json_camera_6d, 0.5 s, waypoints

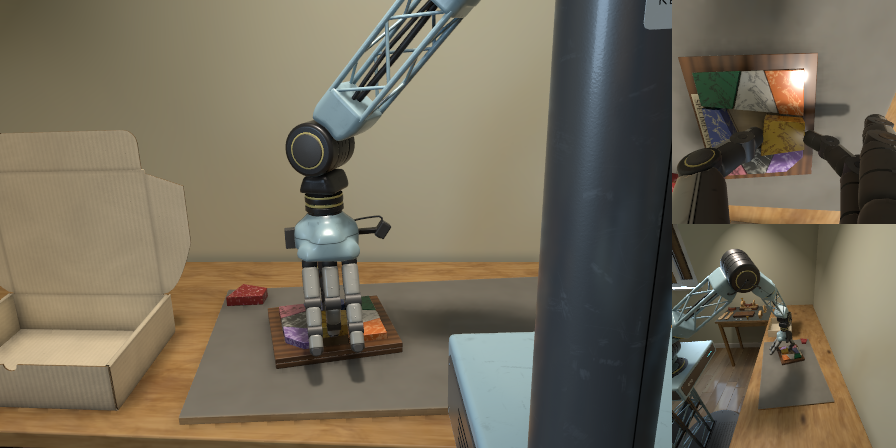R -7 147 1022, 6 96 29, 8 29 -95, 50, tips 0 -38 176, 30 109 170, 0 35 178, -30 107 171. Base. Camera 544, -5 -94 -33
{"arm": {"position": [-0.007, 0.147, 1.022], "rotation": [0.995, -0.078, 0.063, 0.083, 0.285, -0.955], "gripper": 0.050, "thumb": [0.000, -0.038, 0.176], "index": [0.030, 0.109, 0.170], "middle": [0.000, 0.035, 0.178], "ring": [-0.030, 0.107, 0.171]}, "base": [0.000, 0.000, 0.000]}

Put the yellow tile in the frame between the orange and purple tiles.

{"arm": {"position": [-0.006, 0.159, 1.027], "rotation": [0.995, -0.075, 0.064, 0.083, 0.290, -0.953], "gripper": 0.035, "thumb": [0.000, -0.024, 0.172], "index": [0.030, 0.109, 0.170], "middle": [0.000, 0.014, 0.172], "ring": [-0.030, 0.108, 0.171]}, "base": [0.000, 0.000, 0.000]}
